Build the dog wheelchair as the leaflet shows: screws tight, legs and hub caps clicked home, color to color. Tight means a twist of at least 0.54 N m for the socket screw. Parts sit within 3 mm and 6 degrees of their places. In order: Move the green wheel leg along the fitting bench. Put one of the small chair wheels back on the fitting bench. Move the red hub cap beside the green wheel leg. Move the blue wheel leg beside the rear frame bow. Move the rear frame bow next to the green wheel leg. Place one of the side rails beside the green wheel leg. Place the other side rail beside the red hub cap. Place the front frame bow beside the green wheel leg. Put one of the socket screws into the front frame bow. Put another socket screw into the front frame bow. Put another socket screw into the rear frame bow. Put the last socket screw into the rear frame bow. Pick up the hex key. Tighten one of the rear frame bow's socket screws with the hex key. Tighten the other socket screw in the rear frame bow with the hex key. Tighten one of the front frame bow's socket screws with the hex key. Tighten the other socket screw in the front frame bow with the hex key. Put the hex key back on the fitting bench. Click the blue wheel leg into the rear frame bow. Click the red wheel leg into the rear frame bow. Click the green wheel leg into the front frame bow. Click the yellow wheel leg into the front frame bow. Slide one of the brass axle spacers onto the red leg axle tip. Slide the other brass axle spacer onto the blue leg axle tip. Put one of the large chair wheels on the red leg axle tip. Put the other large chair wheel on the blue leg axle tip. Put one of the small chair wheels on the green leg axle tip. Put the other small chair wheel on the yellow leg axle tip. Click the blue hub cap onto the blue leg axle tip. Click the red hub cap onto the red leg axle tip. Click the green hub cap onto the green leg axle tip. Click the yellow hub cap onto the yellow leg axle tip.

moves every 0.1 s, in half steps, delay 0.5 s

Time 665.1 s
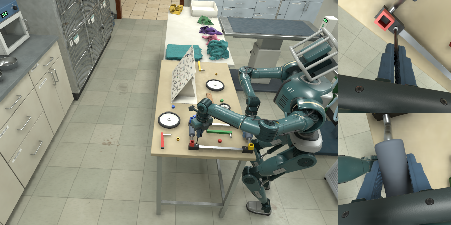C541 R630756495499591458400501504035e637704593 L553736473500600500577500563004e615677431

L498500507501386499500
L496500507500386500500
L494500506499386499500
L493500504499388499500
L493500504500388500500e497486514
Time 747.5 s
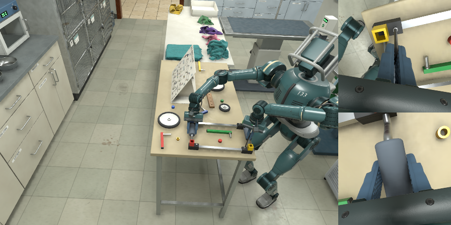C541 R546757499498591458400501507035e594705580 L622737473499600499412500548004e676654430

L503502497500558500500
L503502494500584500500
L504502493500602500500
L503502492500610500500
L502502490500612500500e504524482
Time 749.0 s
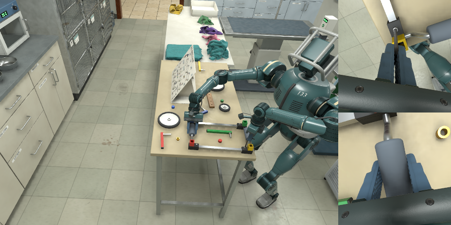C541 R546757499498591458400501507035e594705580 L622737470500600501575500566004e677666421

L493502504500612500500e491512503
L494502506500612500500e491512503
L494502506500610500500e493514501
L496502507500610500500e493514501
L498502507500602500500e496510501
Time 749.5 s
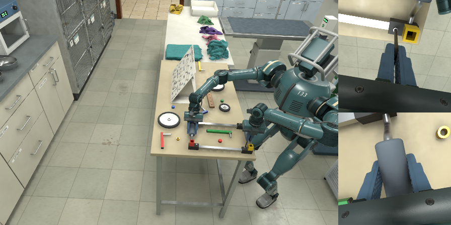C541 R546757499498591458400501507035e594705580 L620737469501600501595499469004e675672420

L500500506500588500500
L500496503500548500500
L500492500500510500500
L500488500500490500500
L499488499500480500500
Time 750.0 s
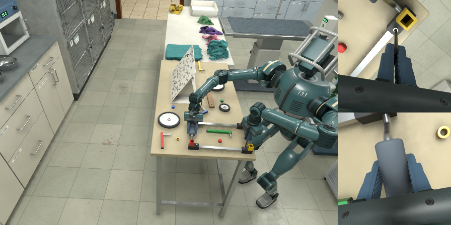C541 R546757499498591458400501507035e594705580 L619737471502600500523499403004e673675421

L500494497500460500500
L501498496500440500500
L503500494500416500500
L503500494500396500500
L504500493500388500500e511480497
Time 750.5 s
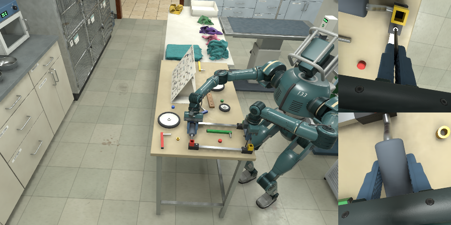C541 R546757499498591458400501507035e594705580 L618736471502600500498500400004e673674421

L507500493500386500500
L507500496500386500500
L507500499500388500500
L507498499500388500500e510476502
L508500500500386500500
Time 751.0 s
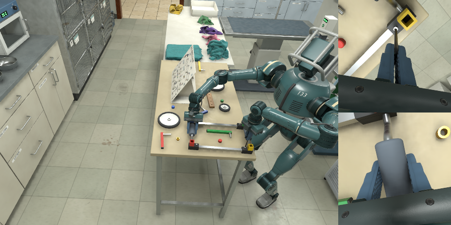C541 R546757499498591458400501507035e594705580 L619735470501600501565499424004e675672421

L507500502501386501500
L507500504501386501500
L506500506500386500500e503474511
L504500507500386500500e500472514
L503500509500386500500e498474516
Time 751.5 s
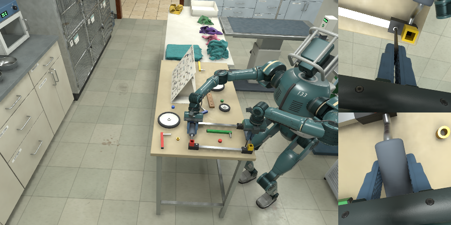C541 R546757499498591458400501507035e594705580 L621735469500600501598500520004e677666421

L501500507501388499500e498474518
L500500508501388499500
L498498507500386500500
L496498507500386500500
L496500507500388500500
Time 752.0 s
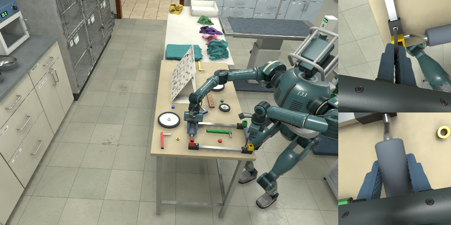C541 R546757499498591458400501507035e594705580 L622735471499600500530500595004e678660423

L494500506500388500500
L493500504500386500500e495468530
L491500503500386500500e497468534
L492500500500388500500e498472533
L493502498500398500500
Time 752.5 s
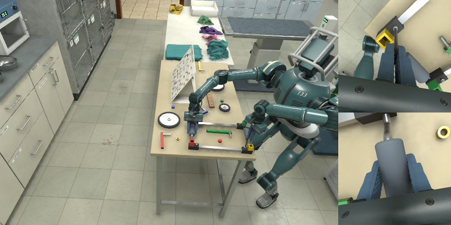C541 R546757499498591458400501507035e594705580 L622735473499600499432500573004e677653429

L493502498500410500500
L496502499500446500500
hold
hold
hold
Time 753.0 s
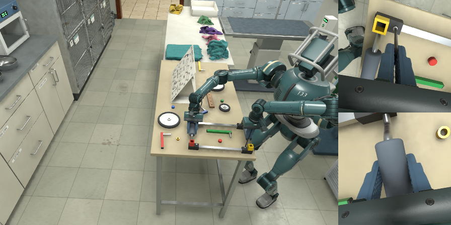C541 R546757499498591458400501507035e594705580 L620735473500600498403500478004e676646438

hold
L501504501
L501508501
L500510500500504500500
L503506500500528500500
L504504501501558501500
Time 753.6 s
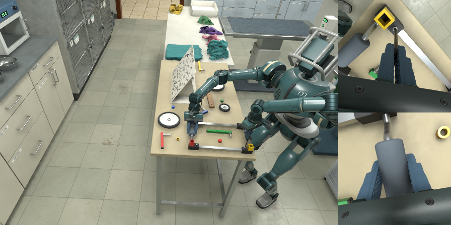C541 R546757499498591458400501507035e594705580 L619735473501600498415500447004e676645440

L506502500500586500500
L507502499500604500500
L507502499500614500500
L509502497500616500500
L507502496500616500500e505524473
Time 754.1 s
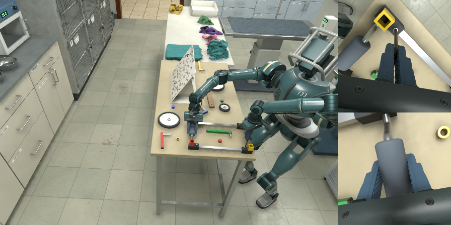C541 R546757499498591458400501507035e594705580 L620737473500600498408500461004e675647438

L506502494500616500500
L504502493500616500500
L503502492500614500500
L500502492500616500500
L499502493500616500500e503524483
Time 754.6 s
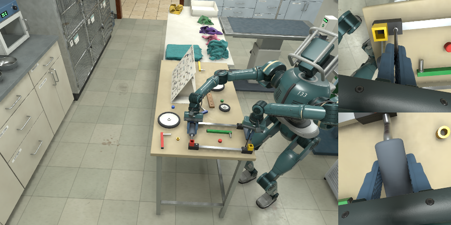C541 R546757499498591458400501507035e594705580 L622737473499600499417500556004e677654429

L497502491500616500500
L496502493500616500500
L494502494500616500500
L493502496500616500500e497520491
L492502497500616500500e496518496
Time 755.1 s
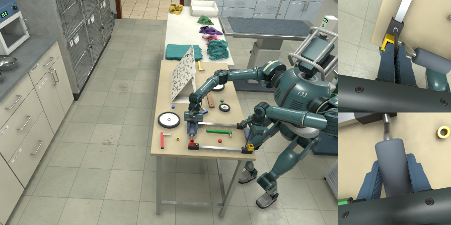C541 R546757499498591458400501507035e594705580 L623737471499600500510500600004e678661423

L493502498500616500500e494518497
L492502500500616500500
L491502503500616500500
L493502504500616500500
L494502506500616500500e491514503
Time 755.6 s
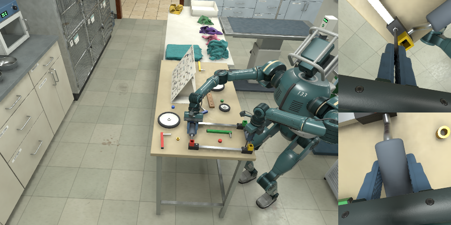C541 R546757499498591458400501507035e594705580 L621737469500600501592500538004e677667421

L494502506500614500500e491512503
L496502507500614500500e491512503
L498502507500608500500e491514503
L498500507500590500500
L500496503500550500500
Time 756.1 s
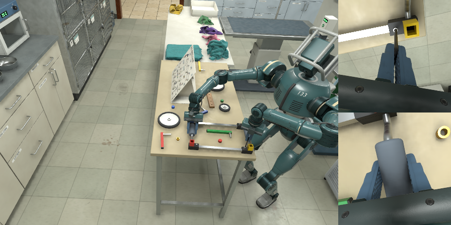C541 R546757499498591458400501507035e594705580 L619737470501600501577500436004e675673421

L500492500500512500500
L500488500500490500500
L499488499500480500500
L500492497500460500500
L501498496500438500500e506486500
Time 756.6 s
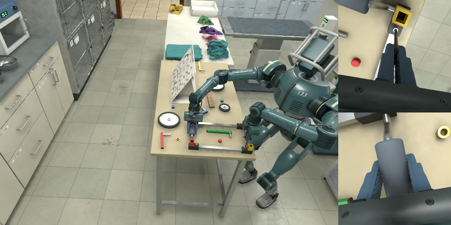C541 R546757499498591458400501507035e594705580 L619737471502600500493500400004e673676421

L503500494500416500500
L503500494500398500500
L504500493500388500500
L506500494500386500500e511482497
L507500496500386500500e511480497
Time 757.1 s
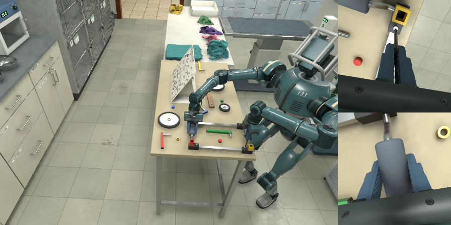C541 R546757499498591458400501507035e594705580 L619735471502600500516500401004e674673421

L509500497501386499500e510480499
L507500499500386500500e510478502
L507500502500386500500
L508500503500388500500
L507500504500388500500
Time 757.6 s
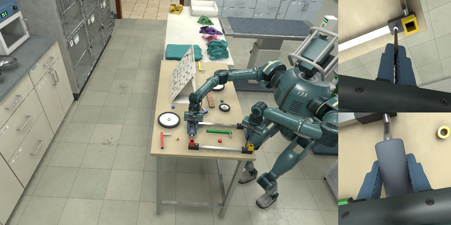C541 R546757499498591458400501507035e594705580 L620735469501600501591500458004e676669421

L506500506500386500500e504472510
L504498507500386500500e503470514
L501498507500386500500e501472516
L501500507500386500500
L500500508500386500500
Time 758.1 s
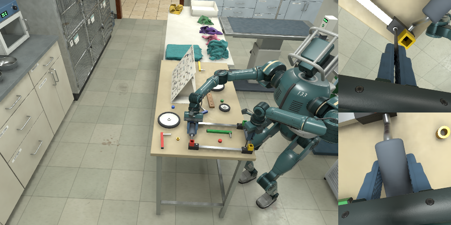C541 R546757499498591458400501507035e594705580 L622735469500600501581500558004e678664421

L500500508500386500500
L496500507501386501500e497470525
L494500506501386501500e497468528
L494498506501388499500e495470530
L493500504501386499500
